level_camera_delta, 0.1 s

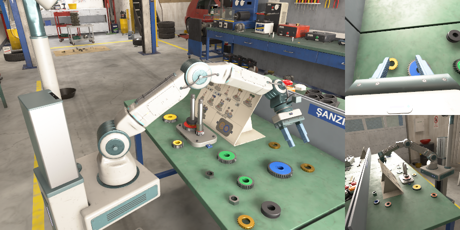R 470 519 834, 29 71 -64, -91 -1 -41, 64. Base. Camera 644, -1 43 90, 100 2 0

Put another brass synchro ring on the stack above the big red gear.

R535538498500499499500
